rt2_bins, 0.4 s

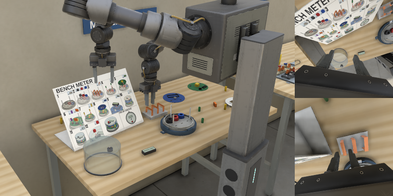R 446 18 85, 0 0 -100, -16 -99 0, 28. L 431 340 318, 0 1 -100, -71 -71 0, 60. Base. Camera -636 1223 893, 61 -67 -43, -73 -68 1

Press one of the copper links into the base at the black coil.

0 127 129 117 128 128 128 190 128 128 128 128 128 128 116 128 128 128
